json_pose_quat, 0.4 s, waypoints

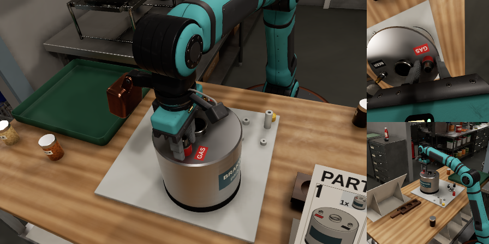R 832 46 222, 0 0 -100, 99 14 0, 38. Base. Camera 1112 295 652, -54 -47 -70, -57 82 -11
{"arm": {"position": [0.832, 0.046, 0.222], "rotation": [0.001, 0.657, 0.754, -0.001], "gripper": 0.038}, "base": [0.000, 0.000, 0.000]}

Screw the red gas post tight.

{"arm": {"position": [0.832, 0.047, 0.223], "rotation": [0.001, 0.203, 0.979, 0.002]}}
